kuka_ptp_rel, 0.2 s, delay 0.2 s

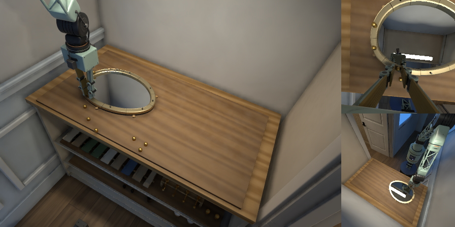R joints -16 42 111 -1 27 18, 727 199 63, 0 -1 -100, -2 -100 1, 24. Torso joints 142. Base. Camera 168 -455 817, 63 25 -73, 47 -88 10

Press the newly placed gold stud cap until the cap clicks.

PTP_REL {A1 0.00, A2 -0.63, A3 -0.13, A4 0.02, A5 0.77, A6 -0.02}
